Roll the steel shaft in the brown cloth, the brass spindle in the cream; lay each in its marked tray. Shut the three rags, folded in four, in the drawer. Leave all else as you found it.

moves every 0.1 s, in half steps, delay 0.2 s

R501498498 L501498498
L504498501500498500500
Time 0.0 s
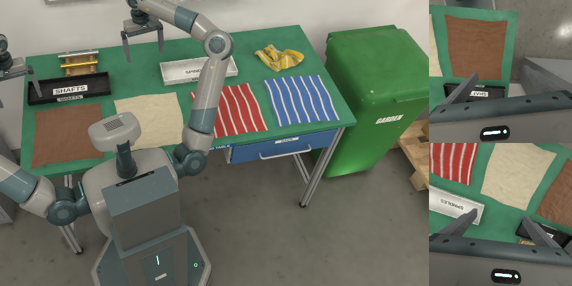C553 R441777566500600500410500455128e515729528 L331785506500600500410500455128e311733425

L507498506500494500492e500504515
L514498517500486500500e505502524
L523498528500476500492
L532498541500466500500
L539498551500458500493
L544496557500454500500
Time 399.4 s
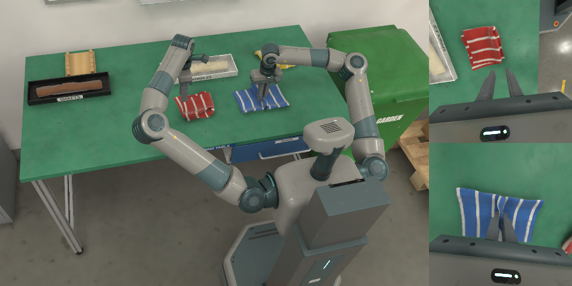C553 R569832563500600500403500476010e654770553 L482801533500600500524500403029e461752452

R499452498
R497442497
R497436497
R495432496499500502500
R489436495498500506500e492472485
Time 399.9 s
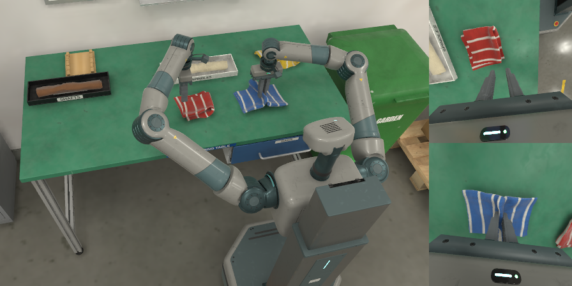C553 R568823563500600500403500476010e652766551 L482801533500600500524500403029e461752452

R483438493499500512500
R472442490496500520500
R462446489494500527500
R454448486492500533500
R448450485491500539500
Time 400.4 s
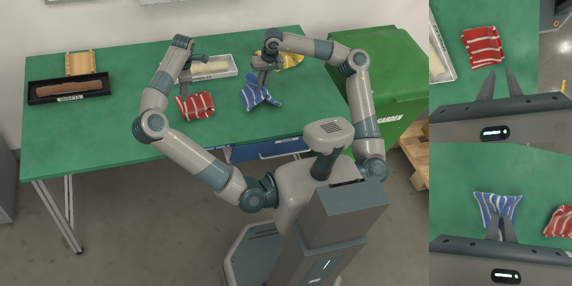C553 R565813562494600499403494476010e652761549 L482801533500600500524500403029e461752452

R444452486490500541500
R444452484490500543500
R448456485491500539500
R454460486492500535500
R465468490492500527500
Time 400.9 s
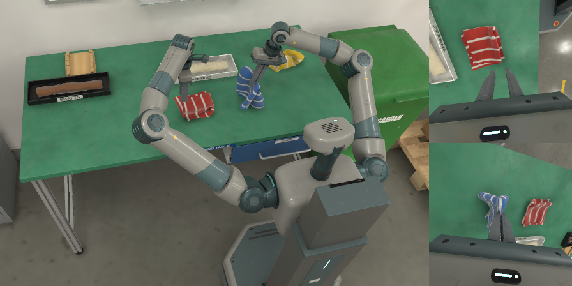C553 R554804559469595493408468477003e655764550 L482801533500600500524500403029e461752452

R478476491494500519500
R487484494497500512500
hold
R499496498
hold
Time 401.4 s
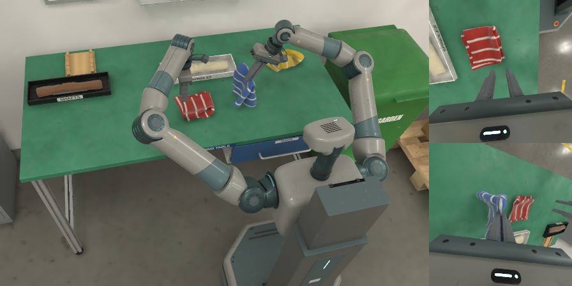C553 R548799558455589489414454479003e658767552 L482801533500600500524500403029e461752452

hold
hold
hold
hold
hold
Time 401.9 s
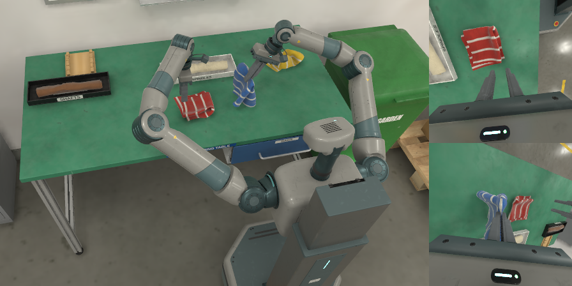C553 R548798558455589489414453479003e658767552 L482801533500600500524500403029e461752452

hold
hold
hold
hold
hold
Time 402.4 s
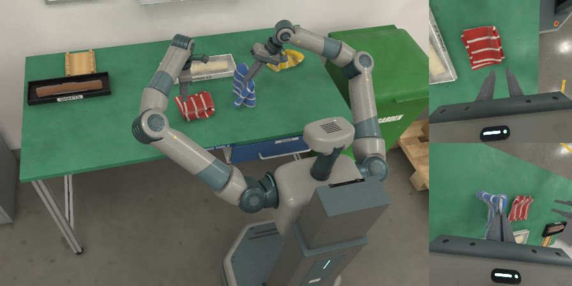C553 R548798558455589489414454479003e658767552 L482801533500600500524500403029e461752452

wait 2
R513498500501500498500
R522498502502500494500
R544498507503500488500
R562498510505500483500e517478491
R585498515507500475500
R601498519509500469500
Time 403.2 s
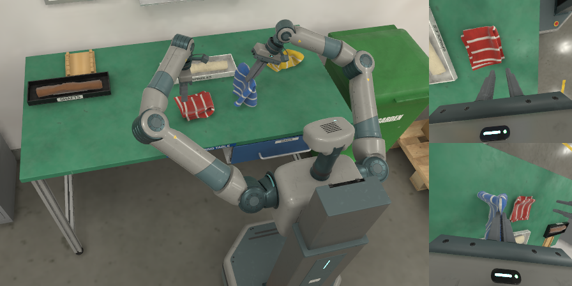C553 R550799558457590489413456478003e659766552 L482801533500600500524500403029e461752452

R610498522508500467500
R612498522508500465500
R614498523508500465500
R617496522509500463500e525472485
R617496522509500463500e526472483
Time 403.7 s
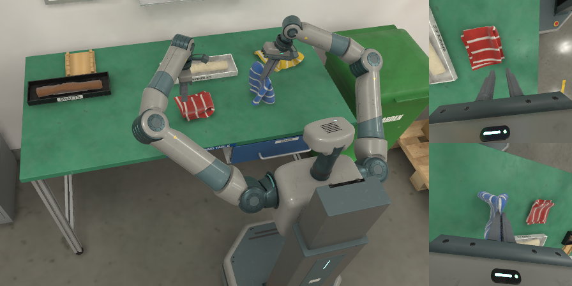C553 R568799562475597494406474477003e664761549 L482801533500600500524500403029e461752452

R617496522509500463500e528462477
R617494522509500463500e529450467
R617494522509500463500e529438457
R617494522509500463500e527432450
R617492522508500465500e524432447
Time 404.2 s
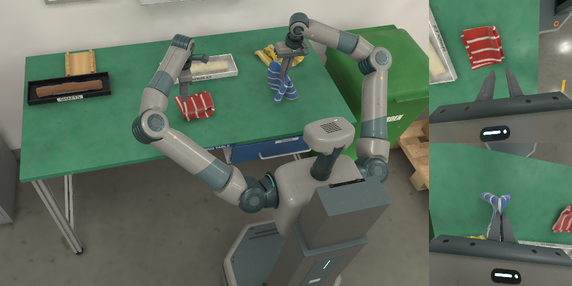C553 R590798567498600500403498476003e671755545 L482801533500600500524500403029e461752452

R616492524508500465500e519432443
R617492522508500465500e514436444
R617492522511500464500e515452456
R617490522511500464500e517470470
R612492522511500464500e517478476
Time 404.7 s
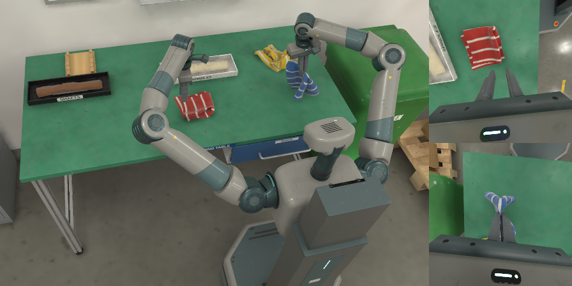C553 R612798571522597505406522476003e676741535 L482801533500600500524500403029e461752452

R608494521508500465500e510474472
R603498520508500465500e505476474
R595502517508500467500e505484483
R583508516509500469500
R575512516509500469500
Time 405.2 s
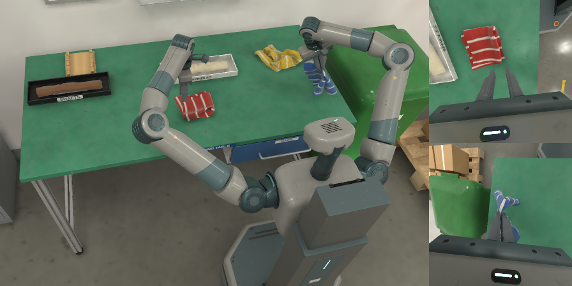C553 R634797576544589511414546478003e680735528 L482801533500600500524500403029e461752452

R563518514508500471500
R553520511506500473500
R540526507505500476500
R526528503506500481500
R508534500504500487500
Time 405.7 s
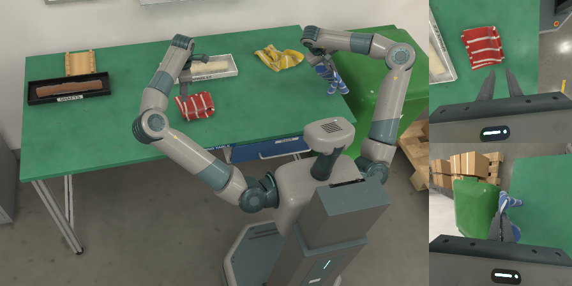C553 R648799579561578516425563481003e681735528 L482801533500600500524500403029e461752452

R491536495503500490500e468510516
R477540493e461510518
R467540490e458510517
R462540489
R460540486
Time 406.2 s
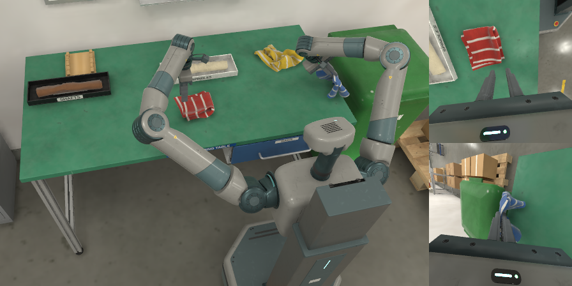C553 R649806579568571517431571483003e676736530 L482801533500600500524500403029e461752452

R458540486
R458540488
R456540487
R456538487
R454538486
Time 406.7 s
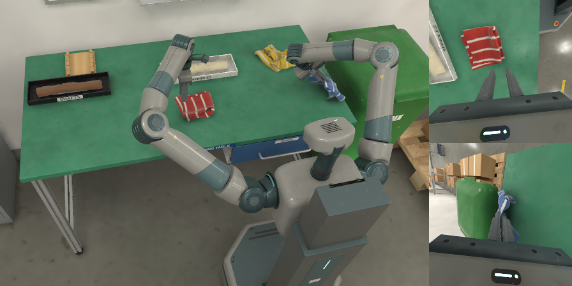C553 R641814577569570517432571483003e669738533 L482801533500600500524500403029e461752452

R454536486
R454536486e449518512
R454536486e447516511
R454534486
R452532486
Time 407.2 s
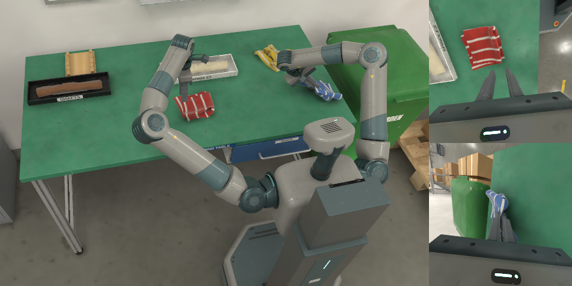C553 R632822575569570517432571483003e660742536 L482801533500600500524500403029e461752452

R452532486
R452530486
R456528487
R460522488
R469518491
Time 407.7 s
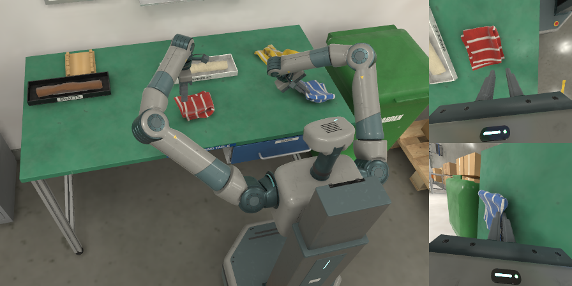C553 R622828573569570517432571483003e650745538 L482801533500600500524500403029e461752452

R479512492
R489506495
hold
hold
hold
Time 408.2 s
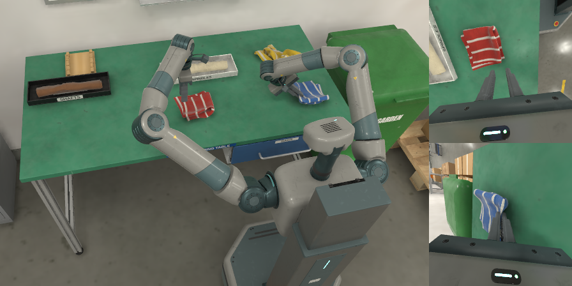C553 R616832571569571517432571483003e644748539 L482801533500600500524500403029e461752452

hold
hold
hold
hold
hold
hold
hold
hold
R502498499
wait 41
R502498499500500500505
R504496499
R506494500500500500505
R508494500
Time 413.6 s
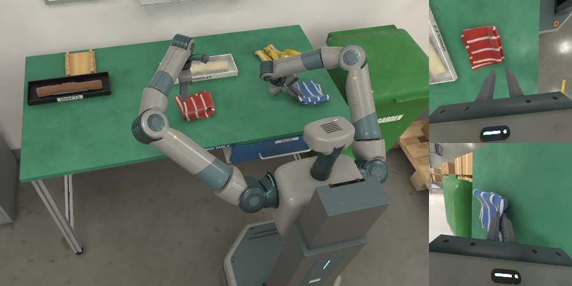C553 R616832571569571517432571483007e644748539 L482801533500600500524500403029e461752452

R508492500500500500505
R508492500
R506490500
R501488498
R495484496
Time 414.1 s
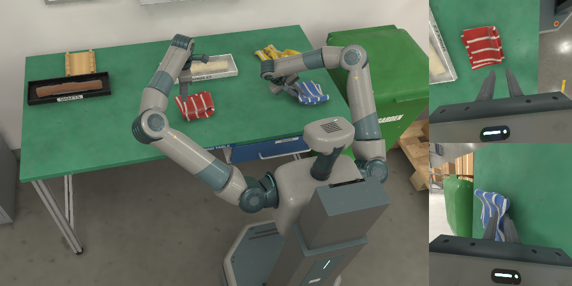C553 R617831572569571517432571483017e645747539 L482801533500600500524500403029e461752452

R487478494e484492489
R481474492502500501503
R478472491
R478472491
R476470495499500504500
